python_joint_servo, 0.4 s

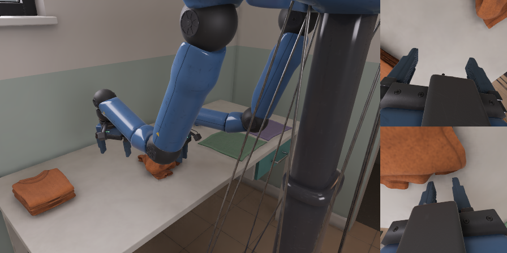R joints -12 9 81 0 -90 -3, 483 -132 841, 0 0 -100, 25 -97 0, 34. L joints -3 18 90 9 -102 -56, 557 160 962, 8 -15 -99, -87 -49 0, 94. Torso joints 790. Base. Camera -286 674 1484, 61 -68 -40, -74 -67 2
right.servo_j([-0.204, 0.157, 1.413, 0.003, -1.570, -0.050])
right.gripper.move(0.034)
left.servo_j([-0.049, 0.307, 1.576, 0.149, -1.787, -0.971])
left.gripper.move(0.094)
torso.move(0.790)
base.move(0.000, 0.000, 0.000)

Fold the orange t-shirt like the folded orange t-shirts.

right.servo_j([-0.191, 0.185, 1.337, 0.003, -1.520, -0.062])
